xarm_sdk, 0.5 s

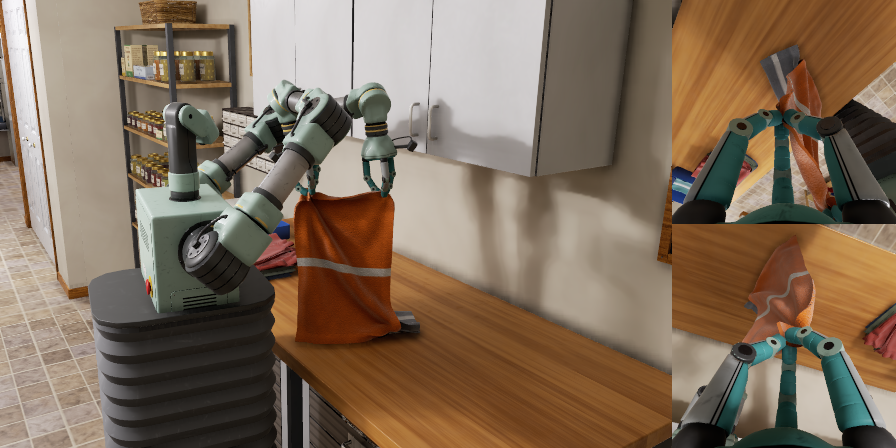R 372 134 399, 25 -6 -97, 9 100 -4, 3, tips 0 -5 148, 14 2 148, -2 9 146. L 558 86 386, 11 -8 -99, -19 -98 5, 0, tips 0 8 147, 6 -6 147, -5 -6 147. Base. Camera -201 -1362 765, 38 88 -28, 92 -39 1
right.set_servo_cartesian([371.6, 134.0, 399.1, -177.9, 14.6, 175.6])
right.set_gripper_position(18)
right.move_thumb(0.0, -5.2, 147.6)
right.move_index(13.6, 2.1, 147.7)
right.move_middle(-2.5, 9.1, 145.6)
left.set_servo_cartesian([557.8, 86.3, 385.6, 176.8, -6.9, -10.3])
left.set_gripper_position(2)
left.move_thumb(0.0, 8.1, 146.8)
left.move_index(6.0, -5.9, 146.9)
left.move_middle(-5.0, -6.3, 146.7)
base.move(0.0, 0.0, 0.0)

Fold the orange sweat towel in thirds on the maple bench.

right.set_servo_cartesian([375.7, 81.5, 399.6, -177.9, 14.6, 173.2])
right.set_gripper_position(149)
right.move_thumb(0.0, 19.4, 131.3)
right.move_index(-18.1, -10.4, 125.0)
right.move_middle(17.7, -10.6, 126.1)
left.set_servo_cartesian([560.8, 26.0, 386.7, 176.5, -7.0, -12.6])
left.set_gripper_position(147)
left.move_thumb(0.0, -14.3, 132.6)
left.move_index(-19.8, 11.4, 124.5)
left.move_middle(20.7, 11.8, 124.7)
base.move(-2.4, 33.2, 2.0)
